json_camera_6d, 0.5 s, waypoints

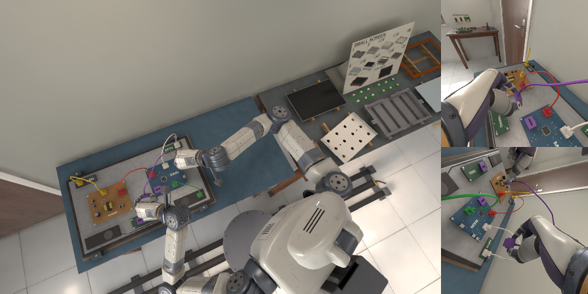R -159 41 986, -30 -24 92, -92 32 -22, 10, tips 15 30 124, 15 65 125, 7 45 62, -10 42 56, -22 42 51. L -305 203 954, -31 -25 92, 94 -24 25, 10, tips 15 -29 124, 15 -64 125, 7 -45 63, -10 -43 56, -22 -42 51. Base. Camera 1166, 4 -36 -93
{"right": {"position": [-0.159, 0.041, 0.986], "rotation": [0.244, 0.915, 0.320, -0.921, 0.322, -0.219], "gripper": 0.010, "thumb": [0.015, 0.030, 0.124], "index": [0.015, 0.065, 0.125], "middle": [0.007, 0.045, 0.062], "ring": [-0.010, 0.042, 0.056], "little": [-0.022, 0.042, 0.051]}, "left": {"position": [-0.305, 0.203, 0.954], "rotation": [-0.159, -0.937, -0.310, 0.938, -0.241, 0.248], "gripper": 0.010, "thumb": [0.015, -0.029, 0.124], "index": [0.015, -0.064, 0.125], "middle": [0.007, -0.045, 0.063], "ring": [-0.010, -0.043, 0.056], "little": [-0.022, -0.042, 0.051]}, "base": [0.000, 0.000, 0.000]}

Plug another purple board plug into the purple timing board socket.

{"right": {"position": [-0.252, 0.086, 0.959], "rotation": [0.191, 0.885, 0.425, -0.916, 0.316, -0.246], "gripper": 0.000, "thumb": [0.016, 0.049, 0.118], "index": [0.018, 0.046, 0.119], "middle": [0.007, 0.044, 0.063], "ring": [-0.010, 0.042, 0.057], "little": [-0.022, 0.042, 0.051]}, "left": {"position": [-0.348, 0.303, 0.987], "rotation": [-0.254, -0.885, -0.390, 0.912, -0.354, 0.209], "gripper": 0.000, "thumb": [0.017, -0.049, 0.117], "index": [0.018, -0.045, 0.119], "middle": [0.007, -0.045, 0.063], "ring": [-0.011, -0.042, 0.056], "little": [-0.022, -0.042, 0.051]}, "base": [0.000, 0.000, 0.000]}
